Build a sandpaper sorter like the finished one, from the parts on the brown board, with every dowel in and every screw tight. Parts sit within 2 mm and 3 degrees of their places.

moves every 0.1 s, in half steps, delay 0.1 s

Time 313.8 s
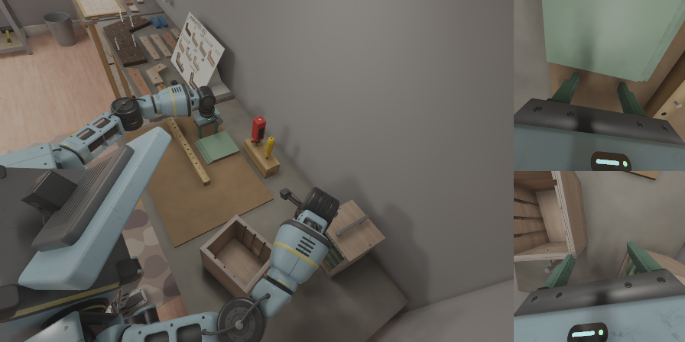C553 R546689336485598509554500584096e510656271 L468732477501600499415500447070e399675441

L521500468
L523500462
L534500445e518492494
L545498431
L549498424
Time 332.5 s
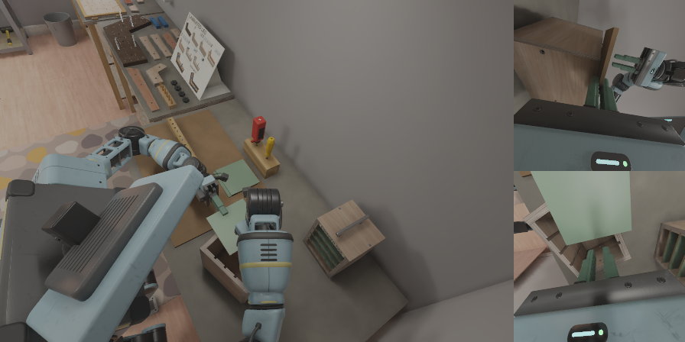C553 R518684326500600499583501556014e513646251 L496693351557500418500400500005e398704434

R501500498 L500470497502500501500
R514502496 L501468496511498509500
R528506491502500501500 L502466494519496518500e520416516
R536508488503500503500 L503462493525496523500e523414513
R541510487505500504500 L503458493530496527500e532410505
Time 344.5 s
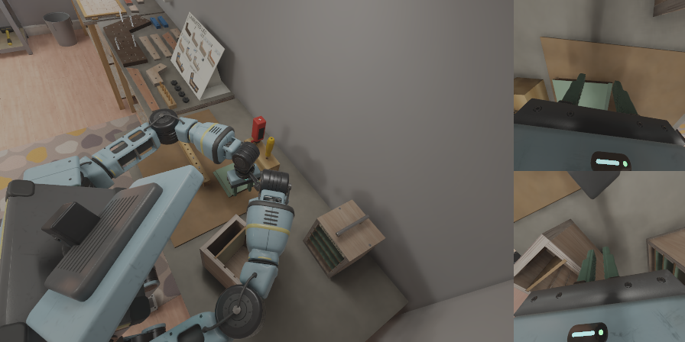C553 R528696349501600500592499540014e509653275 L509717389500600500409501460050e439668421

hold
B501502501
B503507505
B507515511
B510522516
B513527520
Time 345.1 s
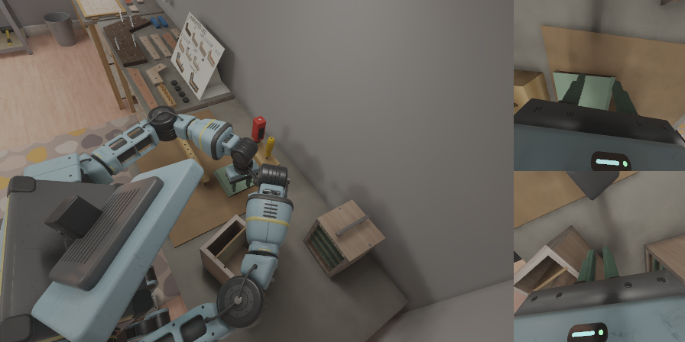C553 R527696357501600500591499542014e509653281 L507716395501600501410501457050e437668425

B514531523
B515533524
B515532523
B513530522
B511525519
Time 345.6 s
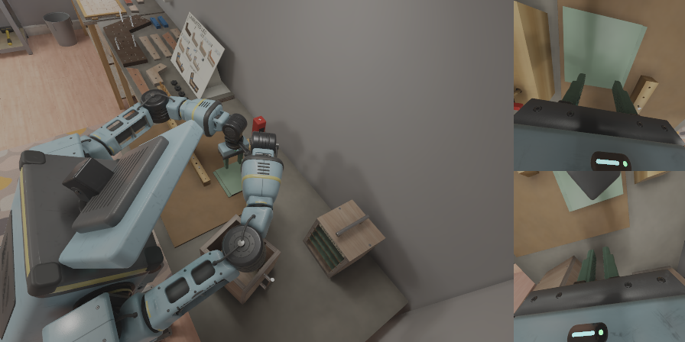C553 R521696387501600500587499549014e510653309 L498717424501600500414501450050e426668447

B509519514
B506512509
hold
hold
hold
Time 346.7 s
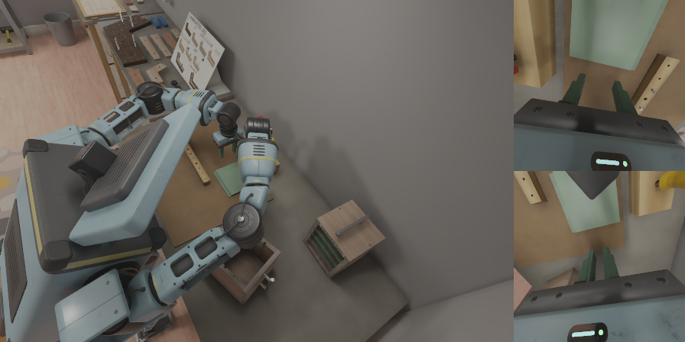C553 R517696400501600500585499553014e509653324 L493716436500600500416501447050e419668458

R500540500
R500576497
R500588497 L501502498
R500576500
R500552500e506522499
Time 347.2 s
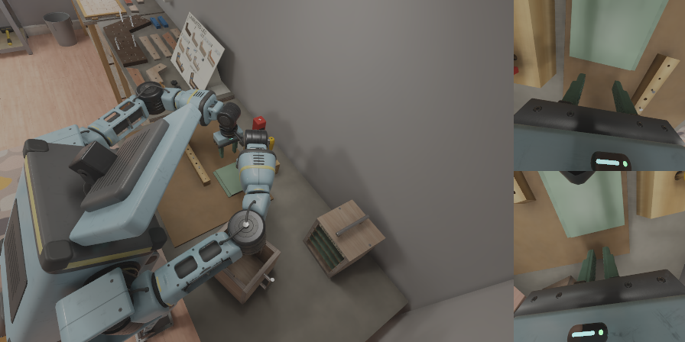C553 R517711399501600500585499553014e511660323 L493717436500600500416501446050e419668458

R500526500e502506501
hold
R500502500
hold
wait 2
R498520499 L501526498
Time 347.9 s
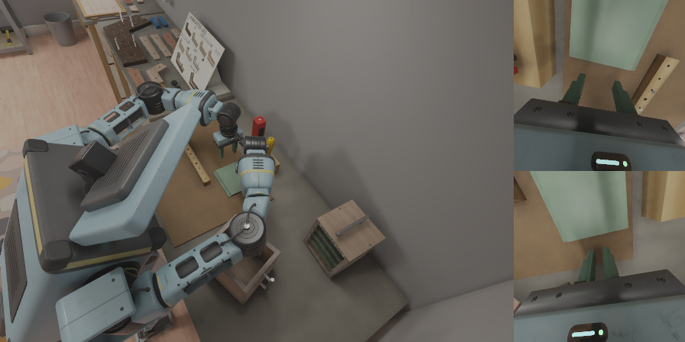C553 R517717400501600500585499553014e512663322 L493717436500600500416501447050e419668458

R498542499 L501550498
R500552500 L501560498
R500550500 L500554500498500499500
R499540502 L500540500
R497528500 L501524498
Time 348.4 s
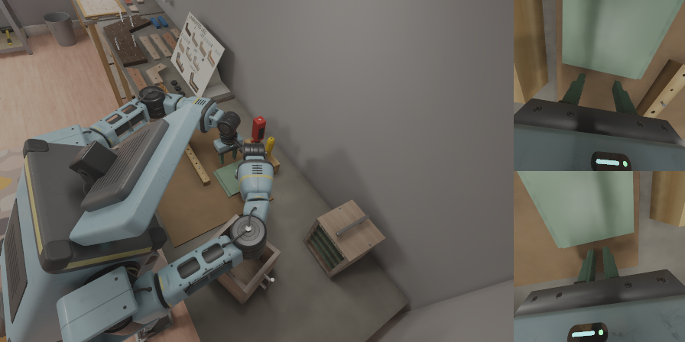C553 R517728399501600500585499553014e513670322 L493729435501600500416500446050e419675458

R499520502 L505512494
R497514503 L506504492
R498506506 L506500492
R495502506 L505500491
R494500508 L503500493
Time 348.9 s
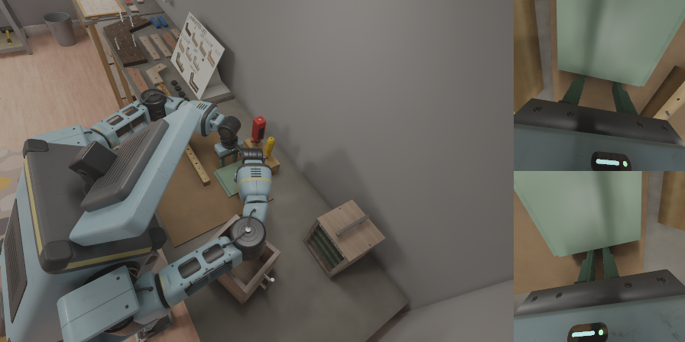C553 R517731400501600500585499552015e512672323 L494731434501600500416501446050e420676457

R491500511
R490500512502500501500
hold
hold
hold
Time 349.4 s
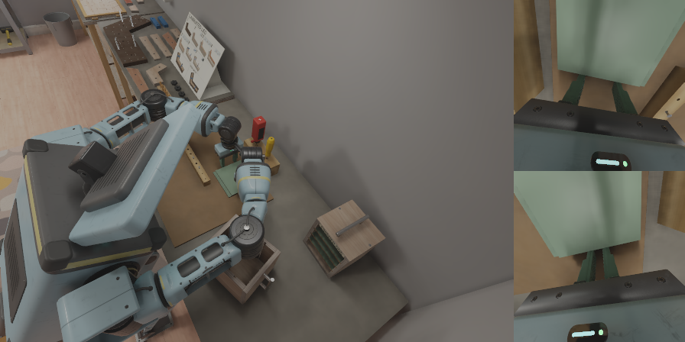C553 R517731400502600499585499552015e512672324 L494731434500600501416501446050e420676457

R492496509 L505496491
R492488509e498488506 L505488491
R492472509 L506472489e501480498
R489456507 L503456487
R478440492503498503500 L490440474
R465432479503496503500 L477430458496498499500
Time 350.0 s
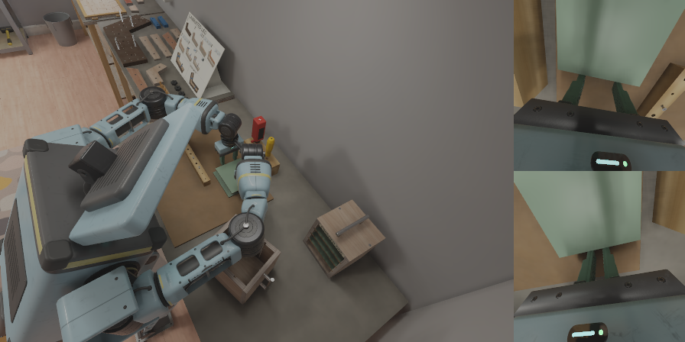C553 R517727401502600498585499552015e511668324 L494726434500600501416501446050e420672457

R460426473503496503500 L469426449497496497500
R459426472503496503500 L469426449
R457426470503496503500e507456469 L468426451496498499500e489462501
R459426472503496503500e504458473 L468426451496498499500e492462501
R459426472503496503500e501460473 L468426451497496497500e493462499
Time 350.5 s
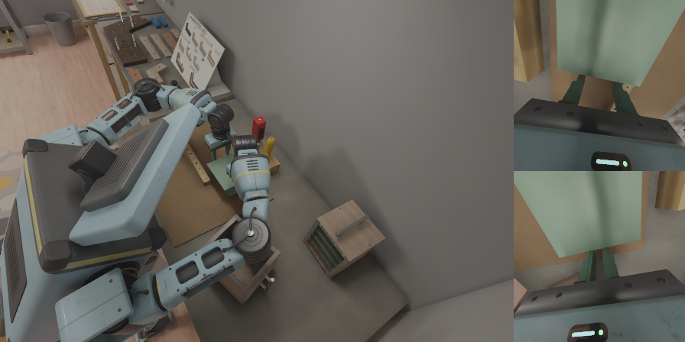C553 R509708392502600498584499555014e515658316 L485708425500600501417500444050e417664458

R459426472505494504500e500460474 L469426449e493460497
R459426472 L469426449494496498500
R460430473502496504500 L471430453
R470458486 L484456469
R484484500 L497484482497500497500
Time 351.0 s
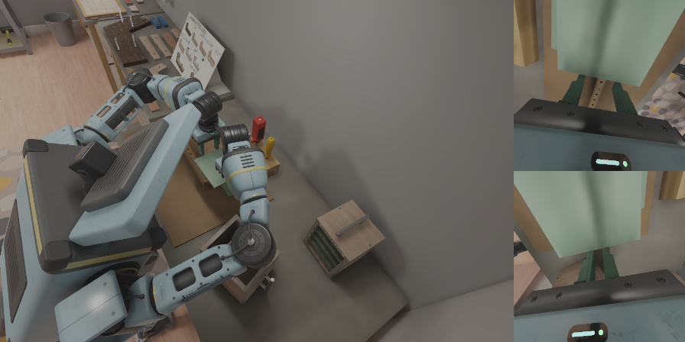C553 R499688382502600498582499558014e515647309 L475688414500600501419500441050e414653457

hold
hold
hold
B500499499
R491498508 B498495491
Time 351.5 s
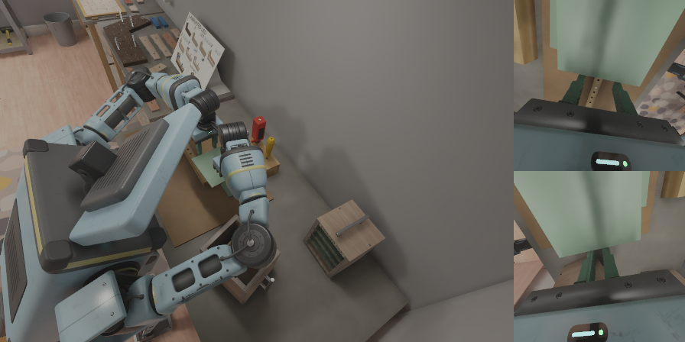C553 R499687381502600498582500558014e515647309 L474687413499600501419500441050e414653457

B495488475
B491481459
B487475446
L506496487 B486471440
B486471439
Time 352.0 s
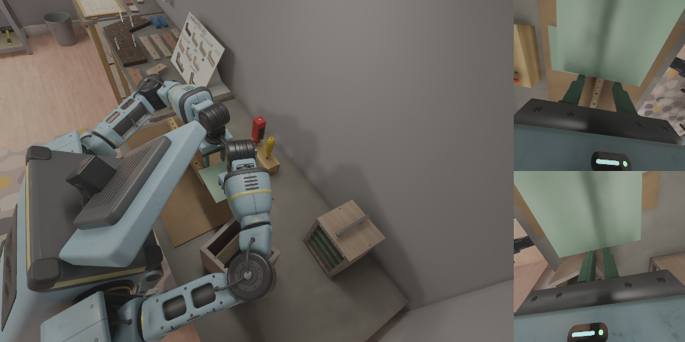C553 R506688361501600498588500548014e513647287 L485687396499600501413500450050e430653445

B488474446
B490480457
B494487473
B498495489
hold
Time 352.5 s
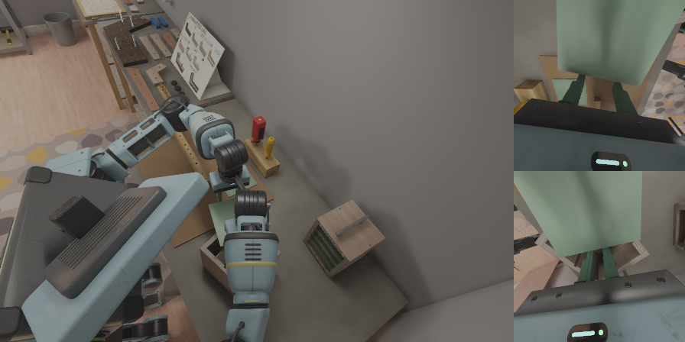C553 R512687325501600498595500532014e506647251 L497687363500600502406500467050e453653422

hold
hold
hold
hold
hold
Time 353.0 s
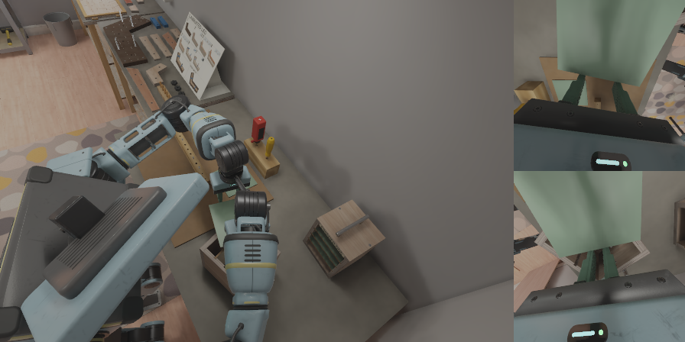C553 R512687325501600498595500531014e506647251 L498687363500600501406500467050e453653422

hold
hold
R492498509504498501500 L502500488
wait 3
L502498488
hold
hold
R494520511 L502510488
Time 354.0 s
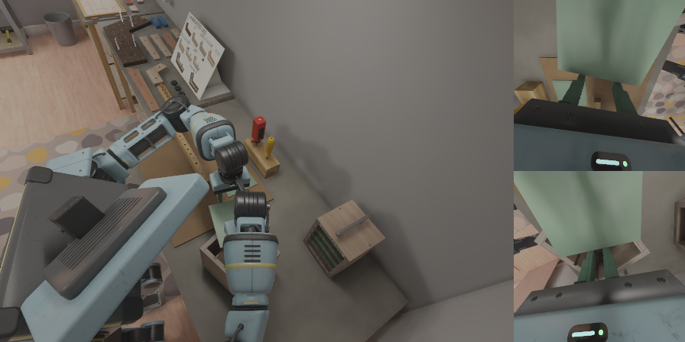C553 R512687325501600497595500532014e506647251 L497687363500600501406500467050e453653422

R494540511 L502522488
R494536511503500500500 L503528490494500498500
R494520511 L503526490
R494510511 L500522490
R495508509 L502516488
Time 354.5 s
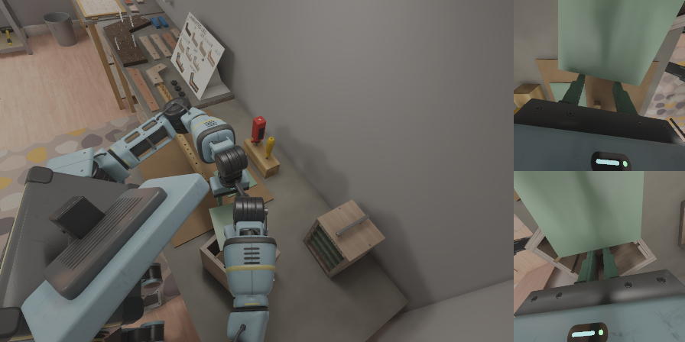C553 R512694325502600497595499532014e507651251 L497693363500600501406500467050e453656423

R496504505 L503512490
R498502499 L503510490
R501500493 L501506496
R502498491 L499504502
R502498494 L495500509
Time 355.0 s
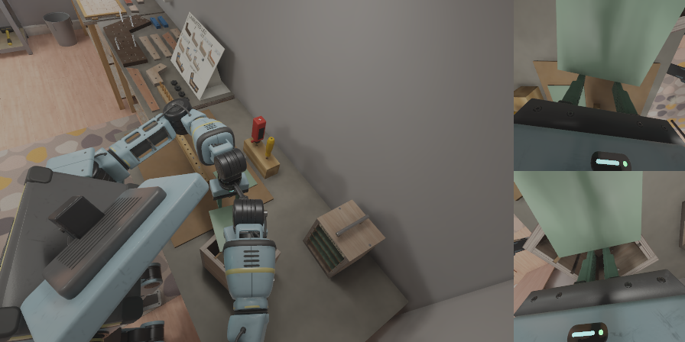C553 R512695324502600498595499532014e507651248 L497696362501600499406500467050e453658424

R501496498 L496492512
R500478500 L497474507
R500458500 L500458503
R500448500e490470502 L500450500e496468492
R500452500e490470502 L497452500497498500484e489462494
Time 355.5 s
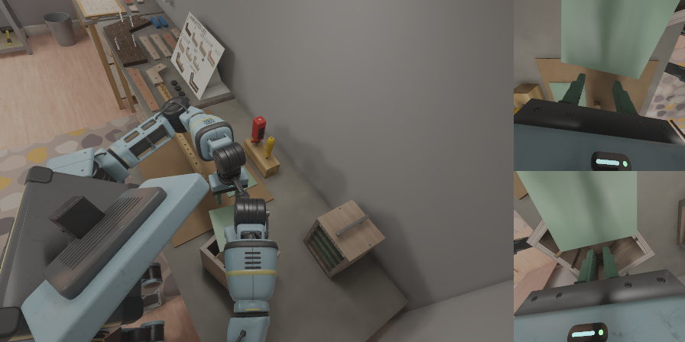C553 R512690323502600499595499532014e507649248 L497691364501600499406500467050e451656425

R500470500 L492468504481486508500e481490513
L487490507463472517500e471520533
R502500501 L484504507456466523500
L485506506456464523500
L489510501454464522500
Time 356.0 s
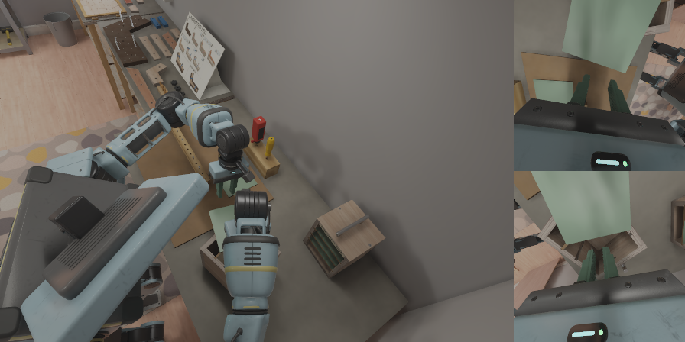C553 R512684324501600499595499532014e505645249 L494684365491595472416477451034e444658432

L490514500454464522500
L493516499454466522500
L495516496455466520500
L497514495455466520500
L498514496454464522500
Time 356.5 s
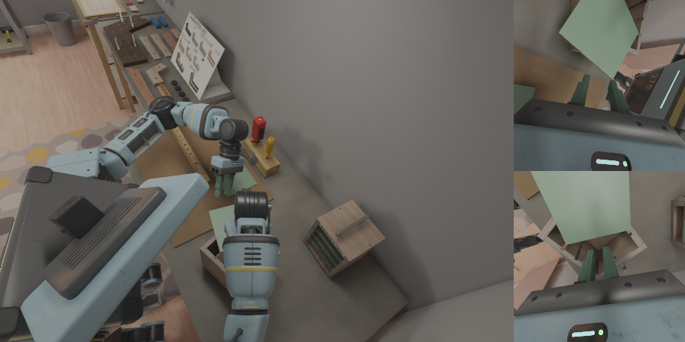C553 R512684323502600499595499532014e505645249 L492688365489575435439443444034e434669440

L500514497454464522500e444538524
L500512500454466522500e441532522
L502512501455466520500
L504514501454464522500
L504514501456466523500e446546510
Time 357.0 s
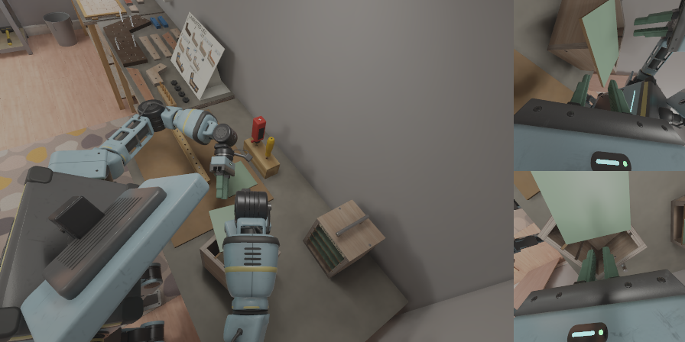C553 R512683323502600499595499532014e505645249 L492691365503540408471413461034e419679446

L503514503457466522500e444554506
L502514504458466520500e445552502
L503510505462470518500e449544500
L503508503476482511500e468532498
R500500500 L502506501488492506500e484522497
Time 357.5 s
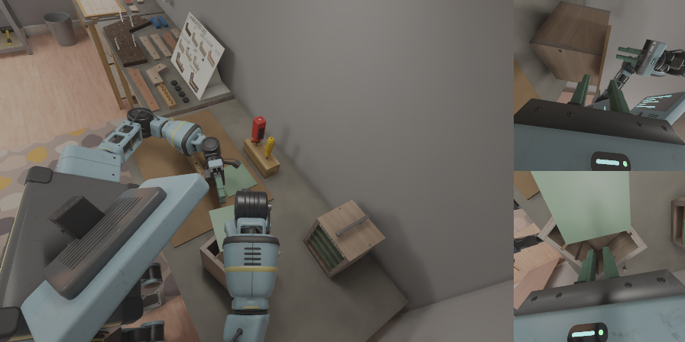C553 R512684323502600499595499532014e505645249 L493694366529505404498400494034e405692447

L500502500494496501500
hold
L500500500500500500500
hold
hold
L504498485
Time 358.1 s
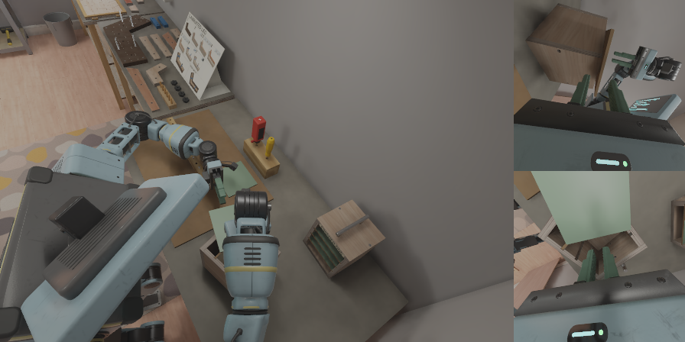C553 R512683323502600499595499532014e505645249 L493695366533500406500400500034e403695447

L510496472e518524491
L511498468e520532488
L511500470e520530488
L510498472e520522491
L510498472e519518492
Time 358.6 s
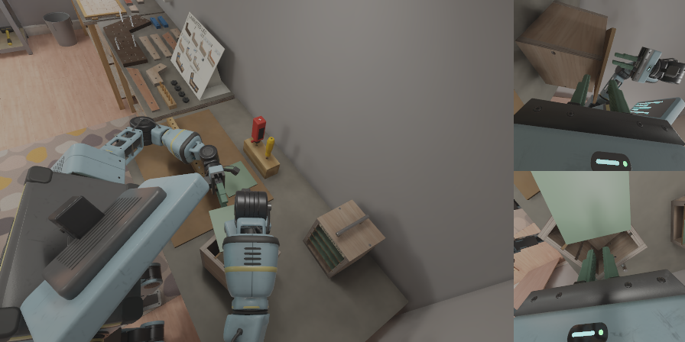C553 R512684323502600499595499532014e505645249 L495695360533500406500400500034e407700445

L510500472e520516491
L509500476e518516491
L506500487e509510495
Le505504497
L500500500
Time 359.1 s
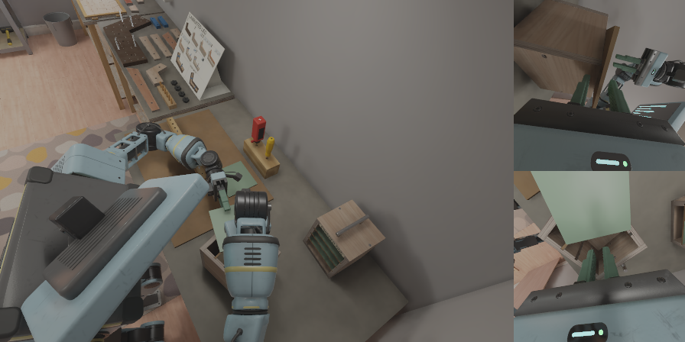C553 R512684323501600499595499532014e505645249 L497694353533500406500400500034e412705442

L500500500498498499466
hold
L500500500500500500500
hold
hold
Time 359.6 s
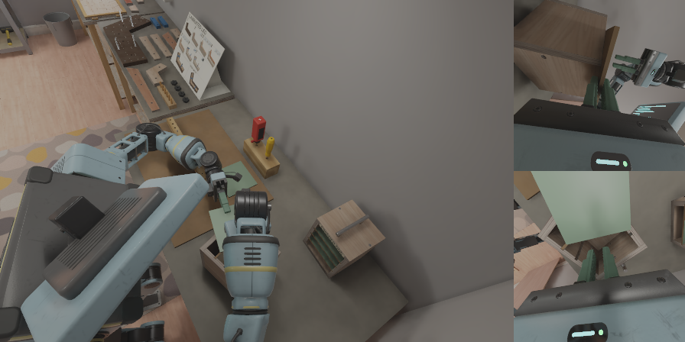C553 R512684323502600499595499532014e505645249 L497694353534499406500400501006e412705442

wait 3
L500490500
L500478500
L500470500
R504500498 L500468500502500501500e507494501
R523504488 L503462493514496511500e518468507
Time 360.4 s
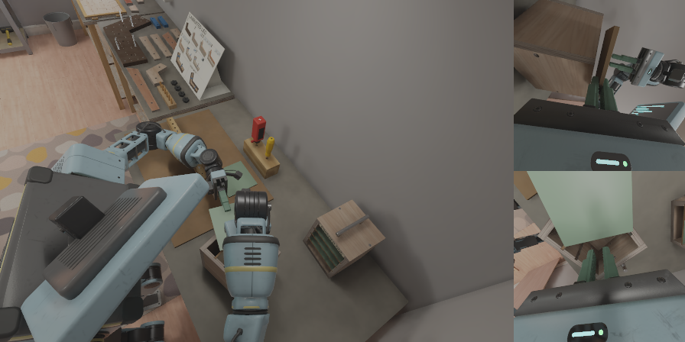C553 R512684323502600499595499532014e505645249 L497690353534500406500400500006e412703443

R543508476 L506452487529492521500e531436512
R550510471 L507446485537488525500e541414510
R548510472 L507448488535488526500
R550508473 L507448488534488525500
R553508473 L507446488535488526500
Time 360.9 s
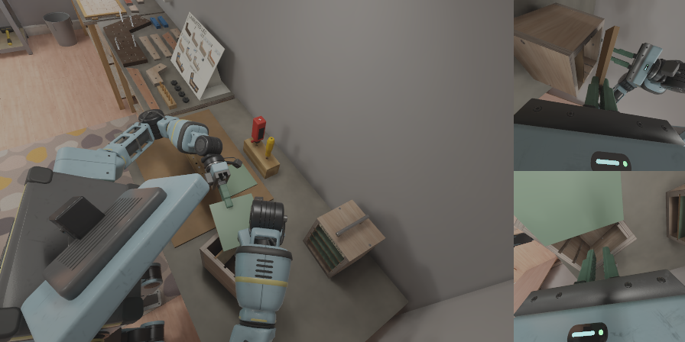C553 R523686317501600499595499532014e506649244 L499677350537534414521406473006e424682444

R554510472 L507444488537486527500
R554510472 L507444485538486526500
R552510470 L508448478538488526500
R552508470501500498500 L508454471538488526500e570404439
R554508472 L511466460538488526500e568406426
